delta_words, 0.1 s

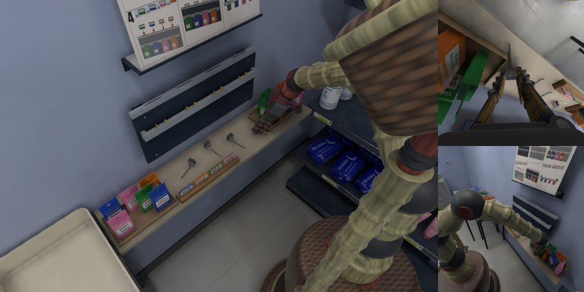R 138 896 854, -43 90 7, -16 0 -99, 26. Base. Camera 935, -3 77 64, 100 3 0

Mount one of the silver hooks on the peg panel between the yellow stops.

R up 5 close 8 B500500500
